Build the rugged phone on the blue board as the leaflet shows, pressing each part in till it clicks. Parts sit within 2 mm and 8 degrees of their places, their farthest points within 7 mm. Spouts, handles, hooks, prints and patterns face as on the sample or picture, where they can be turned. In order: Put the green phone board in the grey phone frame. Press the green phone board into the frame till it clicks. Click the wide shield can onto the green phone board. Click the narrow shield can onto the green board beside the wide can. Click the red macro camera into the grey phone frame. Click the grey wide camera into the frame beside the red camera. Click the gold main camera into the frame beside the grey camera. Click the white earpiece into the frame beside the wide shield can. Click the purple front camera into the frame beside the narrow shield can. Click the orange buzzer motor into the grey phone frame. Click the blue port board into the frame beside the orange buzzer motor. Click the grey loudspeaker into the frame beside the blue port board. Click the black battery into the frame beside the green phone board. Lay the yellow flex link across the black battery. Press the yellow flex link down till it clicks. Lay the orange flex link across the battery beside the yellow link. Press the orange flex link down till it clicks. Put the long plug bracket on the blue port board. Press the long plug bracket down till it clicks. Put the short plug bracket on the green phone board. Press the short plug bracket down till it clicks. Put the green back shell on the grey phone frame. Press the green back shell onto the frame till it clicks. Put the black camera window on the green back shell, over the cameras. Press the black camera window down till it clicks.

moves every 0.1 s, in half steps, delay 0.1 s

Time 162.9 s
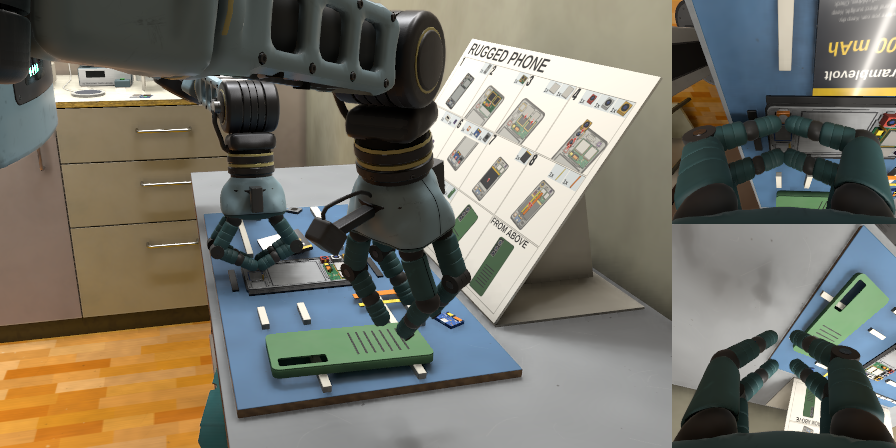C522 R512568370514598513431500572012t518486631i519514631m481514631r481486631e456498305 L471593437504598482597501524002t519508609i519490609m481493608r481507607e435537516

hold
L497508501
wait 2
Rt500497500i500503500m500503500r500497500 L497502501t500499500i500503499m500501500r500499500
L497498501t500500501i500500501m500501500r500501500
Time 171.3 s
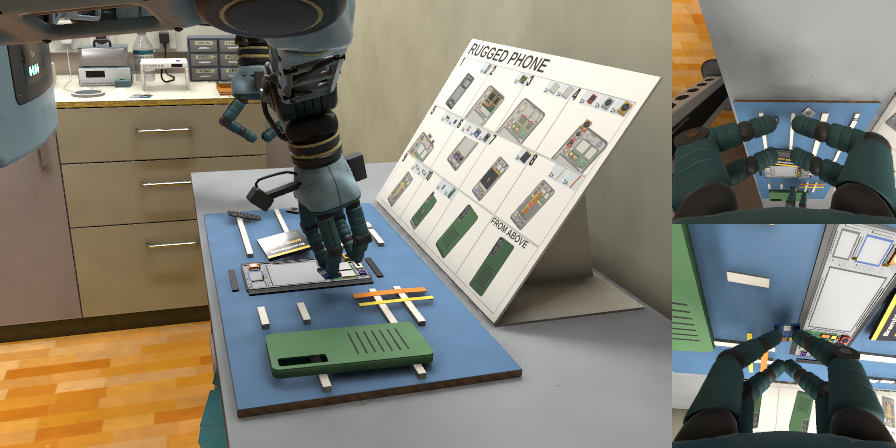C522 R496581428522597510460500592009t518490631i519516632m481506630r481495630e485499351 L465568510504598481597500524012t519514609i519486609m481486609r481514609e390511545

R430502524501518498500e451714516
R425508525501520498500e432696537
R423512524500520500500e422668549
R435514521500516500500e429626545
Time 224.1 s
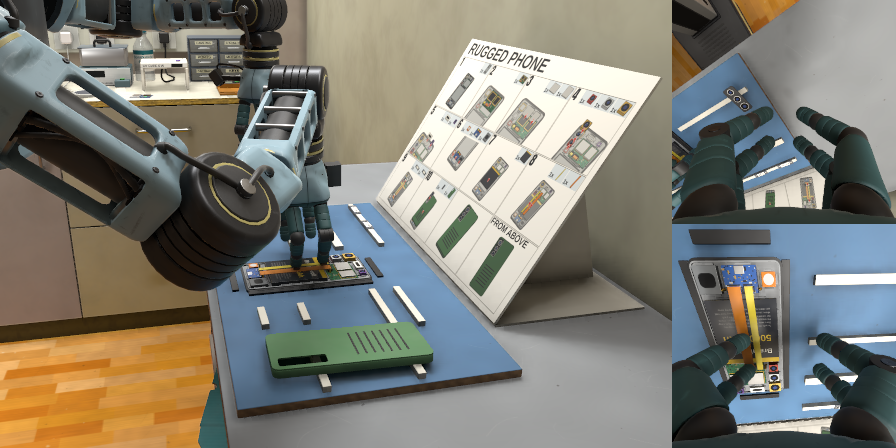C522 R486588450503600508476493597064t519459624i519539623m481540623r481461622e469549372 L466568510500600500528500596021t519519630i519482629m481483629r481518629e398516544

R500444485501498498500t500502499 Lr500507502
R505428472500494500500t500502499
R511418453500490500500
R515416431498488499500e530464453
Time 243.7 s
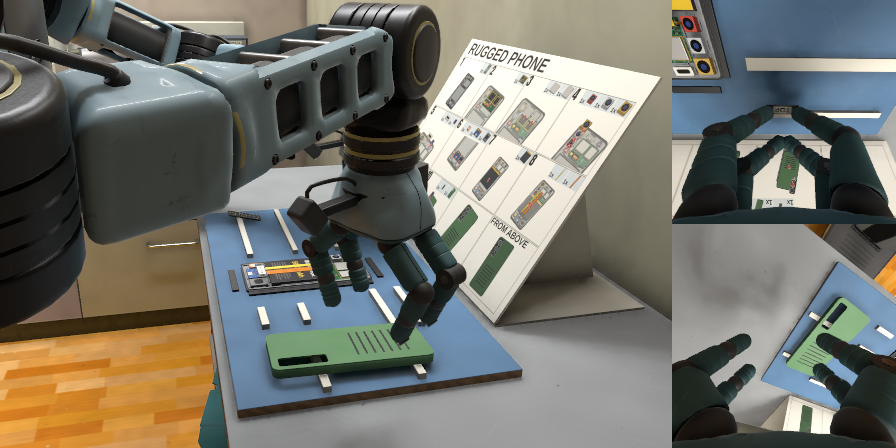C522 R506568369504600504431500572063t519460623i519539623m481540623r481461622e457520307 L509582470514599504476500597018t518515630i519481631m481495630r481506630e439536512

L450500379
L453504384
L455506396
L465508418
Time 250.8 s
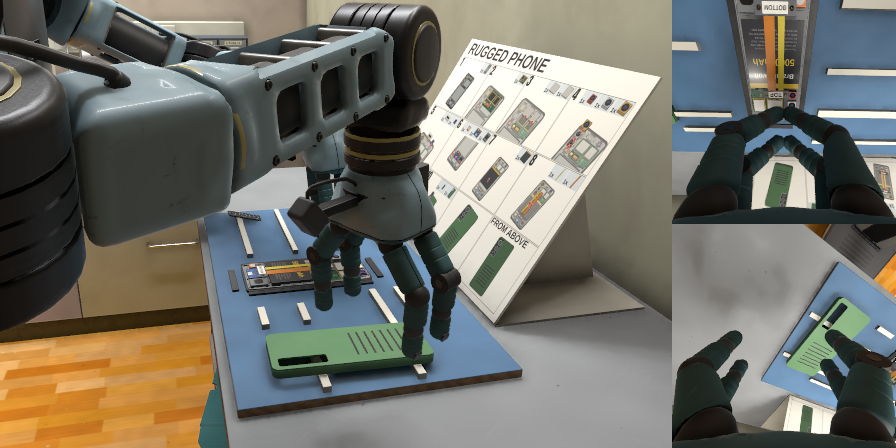C522 R506568369504600504431500572087t519448631i519551631m481551631r481449631e457520307 L498576447514599503476500597000t519508630i519492630m481493630r481508631e443538503

L465452604500524500500
L460472621500528500500r500502500
L457488631502530501500
R496498505498504499500 L455494635502530501500
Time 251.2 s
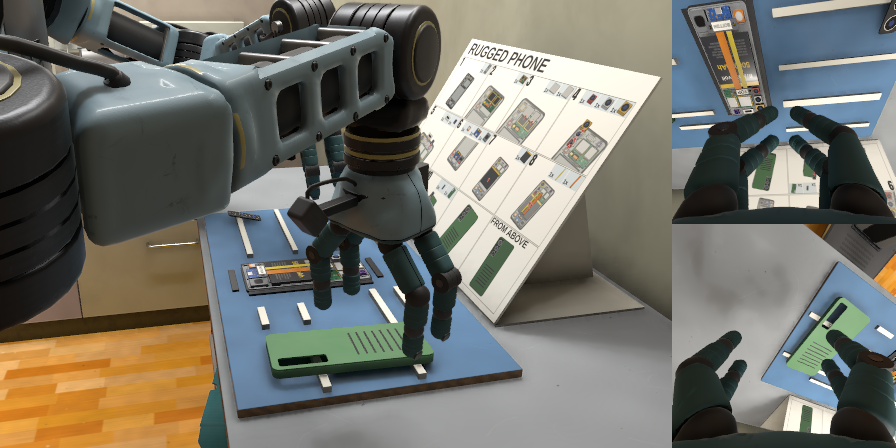C522 R506568369504600504431500572088t519448631i519552631m481552631r481448631e457520307 L493568463515599501488501599012t519514631i519486631m481486631r481514631e437535515

R494498513498510499500 L455498637501530503500
R491500529496520501500 L453500636501530503500
R487504548492532499500 L453500636499530502500
R482516564489544501500 L456500633500530500500
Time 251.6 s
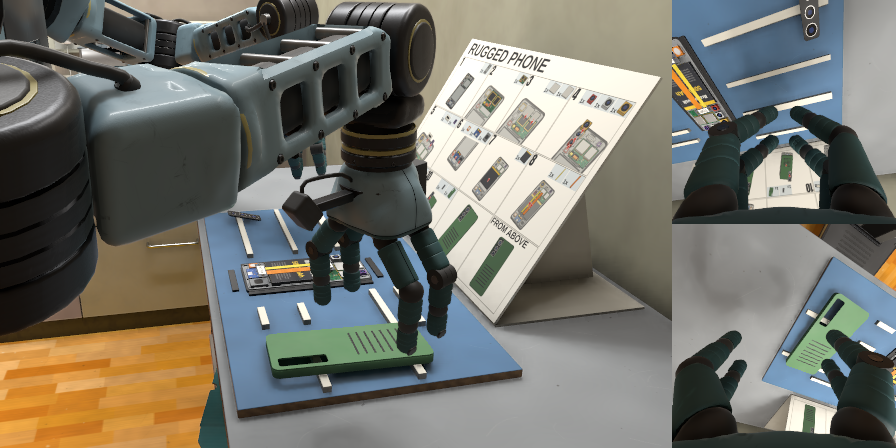C522 R506568372504600502435501576088t519448631i519552631m481552631r481448631e458521308 L486568484514599499505500600012t519514631i519486631m481486631r481514631e422532530

R478534575489552501500 L457500629500530500500
R477552579489556501500 L461500616502526501500
R478566577490556499500 L467498599502522501500
R481566567490550499500 L474498576502518501500
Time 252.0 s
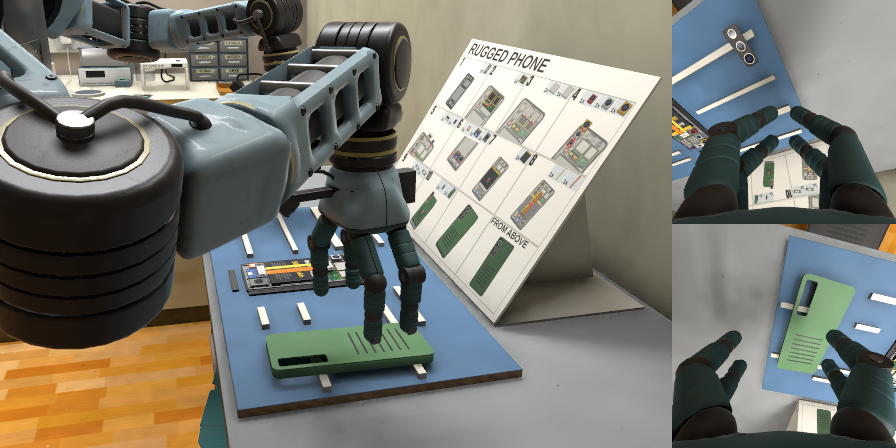C522 R502575385502600494462506592088t519448631i519552631m481552631r481448631e466530320 L479568506514599496522501598012t519514631i519486631m481486631r481514631e403524541

R484558551492540498500 L481498553502512501500
R487540534496526499500 L488498532500508500500
R493524517
hold
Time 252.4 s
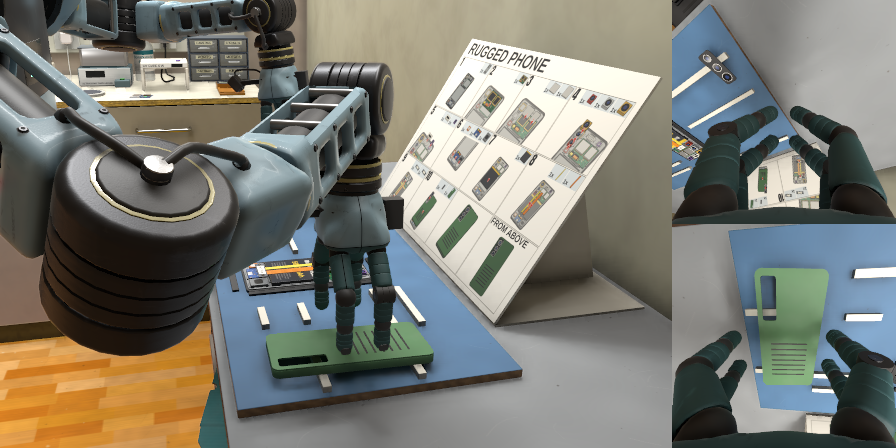C522 R501582391502600490479510597088t519448631i519552631m481552631r481448631e468535326 L477568513513599496527500596012t519514631i519486631m481486631r481514631e399521542

R497502501
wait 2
L498500499
hold
R499500497 L497500497
hold
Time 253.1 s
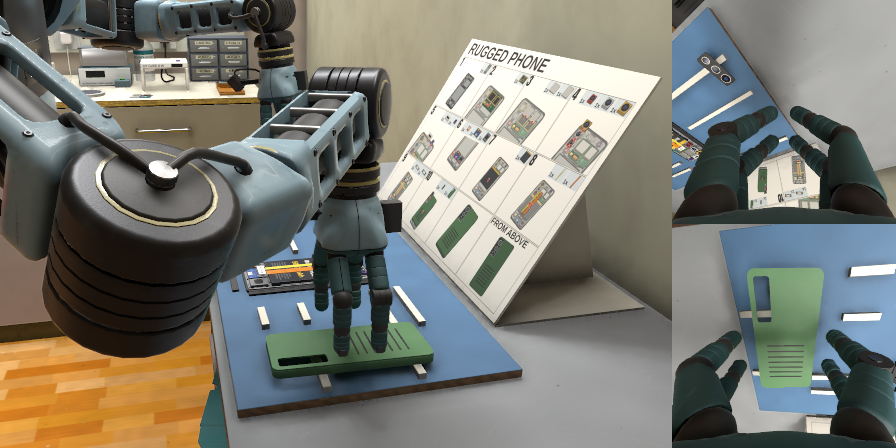C522 R500583392502600491480509597088t519448631i519552631m481552631r481448631e469535327 L477568513513599496528501596012t519514631i519486631m481486631r481514631e398521543

hold
hold
R499508497
R497518497
R496528499
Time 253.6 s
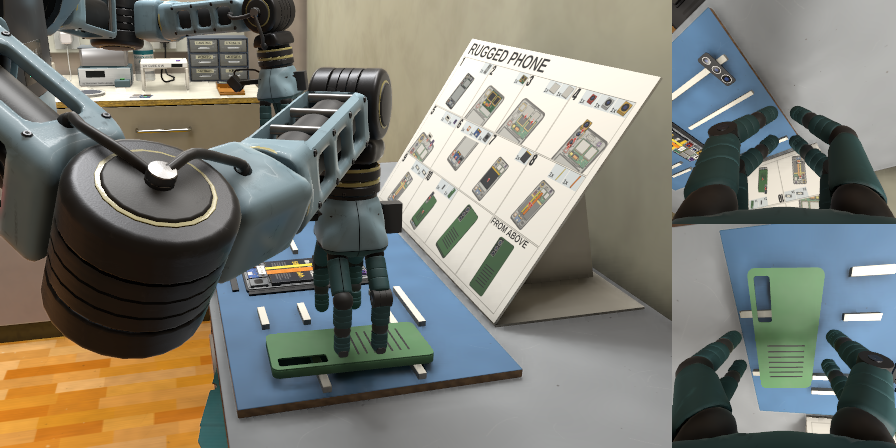C522 R500583392502600491480509597088t519448631i519552631m481552631r481448631e468536327 L477568513513599496528501596012t519514631i519486631m481486631r481514631e398521543

R496532499
R498528499
R498522499
R498514499
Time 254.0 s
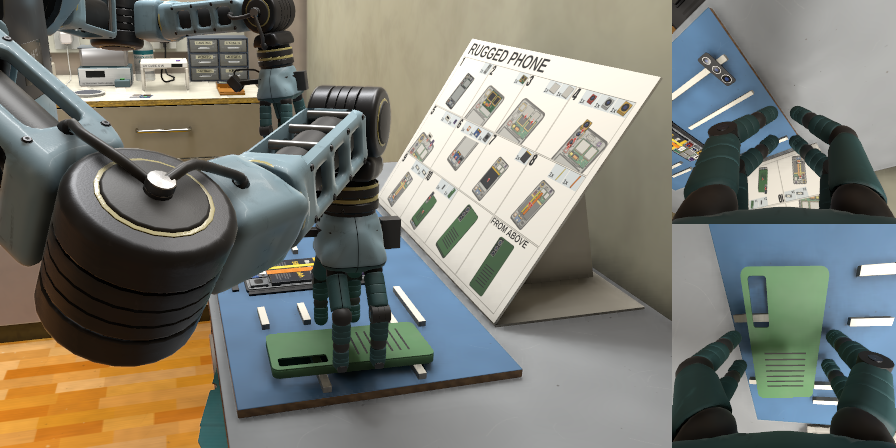C522 R500588392502600491480510597088t519448631i519552631m481552631r481448631e468537327 L477568513513599496528501596012t519514631i519486631m481486631r481514631e398521543

hold
hold
hold
Rt500507500i500494500m500494500r500506500
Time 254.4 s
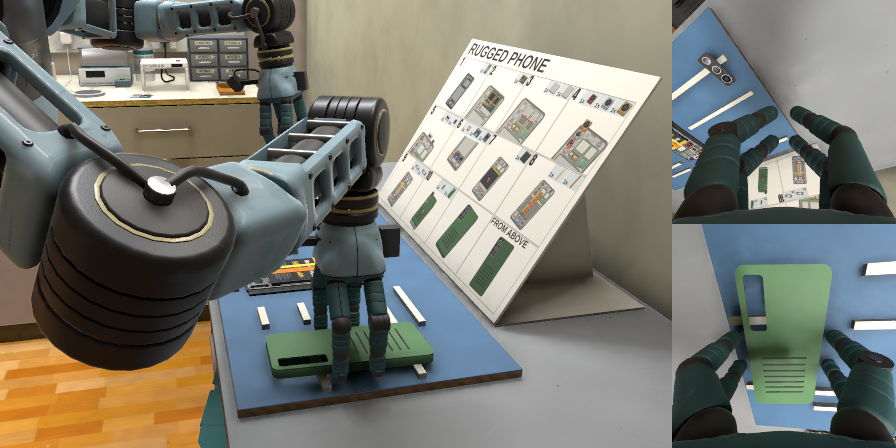C522 R500589392502600491480509597088t519448631i519552631m481552631r481448631e467537327 L477568513513599496528501596012t519514631i519486631m481486631r481514631e398521543

Rt500502500i500498500m500498500r500502500
Rt500505501i500493501m500493501r500507501
R499500497t500505501i500493501m500492501r500507501
Rt500505500
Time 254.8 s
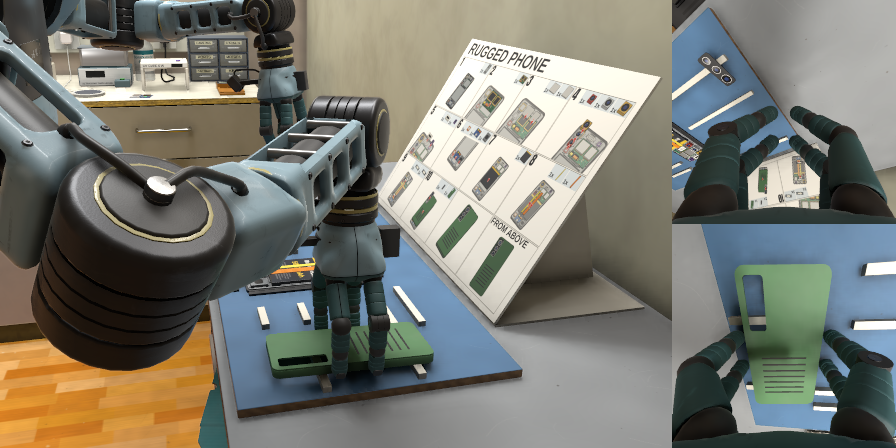C522 R500589392502600491480509597079t519453631i519548631m481548631r481453631e467537327 L477568513513599496528501596012t519514631i519486631m481486631r481514631e398521543

Ri500494500m500494500r500505500
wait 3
R499488497
R499476497
R498460499 L499498497
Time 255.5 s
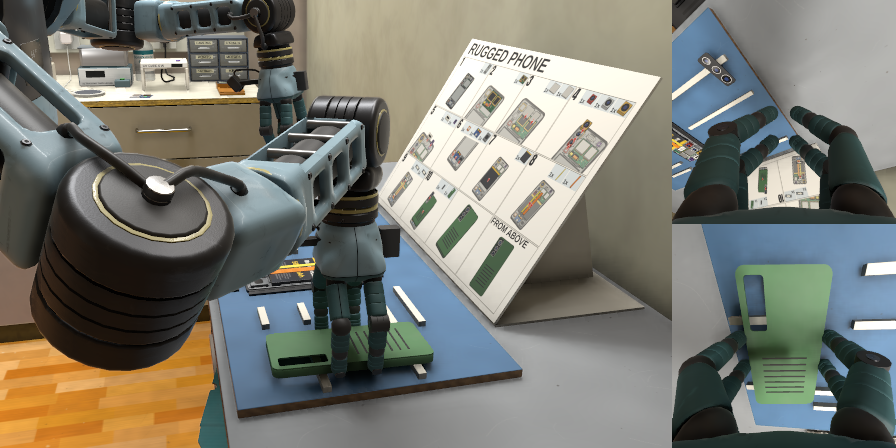C522 R500589392502600491480509598076t519454631i519547631m481547631r481454632e467537327 L477568513513599496528501596012t519514631i519486631m481486631r481514631e398521543

R497452501
R497460503500492500500
R496472507502484501500
R496484513501472503500
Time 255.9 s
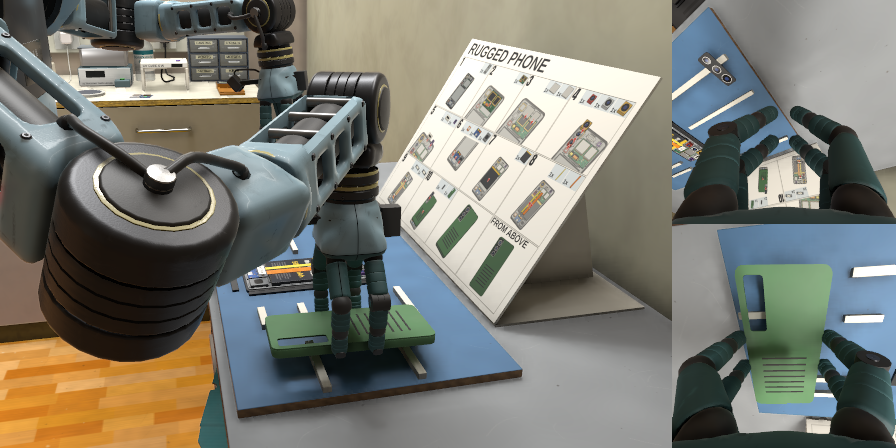C522 R500583392502600491479509597076t519454631i519547631m481547631r481454632e468535327 L477568513513599496528501596012t519514631i519486631m481486631r481514631e398521543

R494492519501462504500
R492498527501448504500
R489500534500436506500
R487500542502420507500
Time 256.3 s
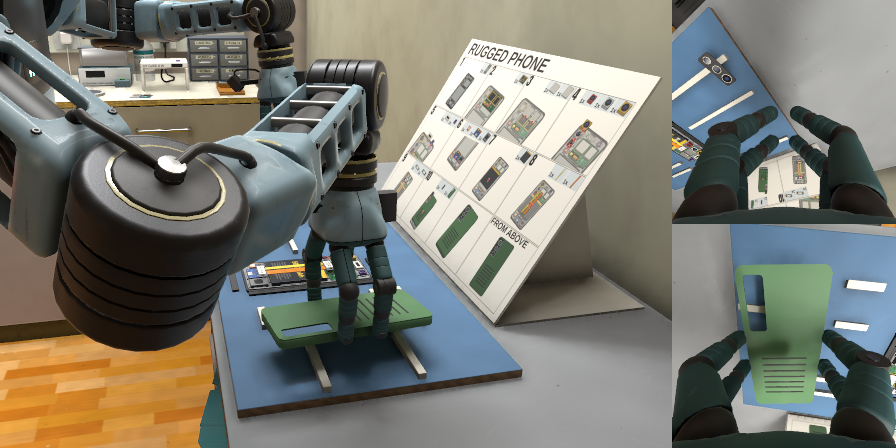C522 R500581395502600492462508592076t519454631i519547631m481547631r481454632e470535329 L477568513513599496528501596012t519514631i519486631m481486631r481514631e398521543

R485498548502408507500
R484498551502398507500
R483498555502392507500
R481498559502388507500
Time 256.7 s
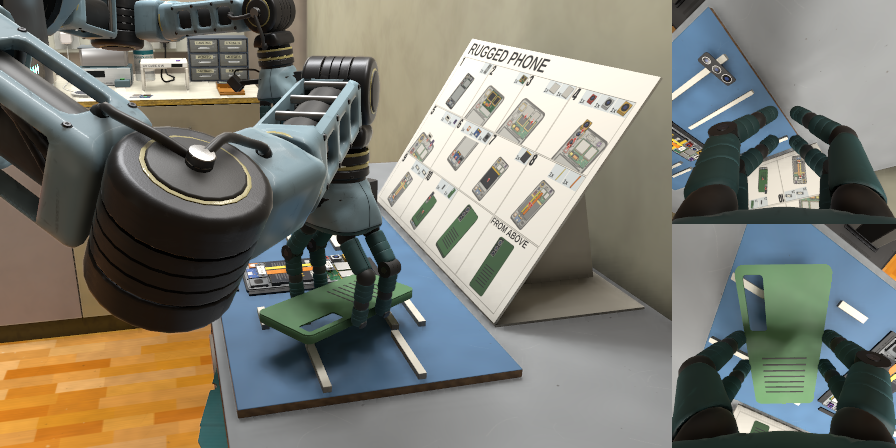C522 R497581403501600493419505559076t519454631i519547631m481547631r481454632e474534335 L477568513513599496528501596012t519514631i519486631m481486631r481514631e398521543

R481500559502386507500
R481498559502384507500
R481500559504384508500
R481498559505384506500
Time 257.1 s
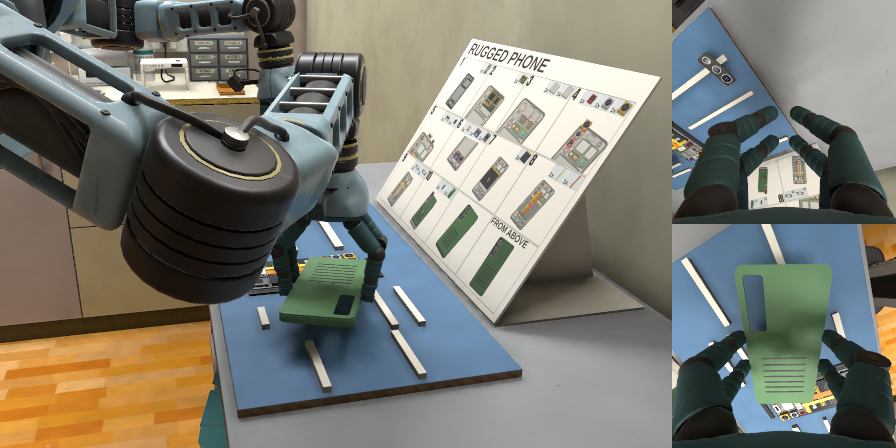C522 R495581411501600494400502509076t519454631i519547631m481547631r481454632e476534340 L477568513513599496528501596012t519514631i519486631m481486631r481514631e398521543

R481498559505384506500
R481498559503384503500
R481498559503384503500
R481498559503384503500
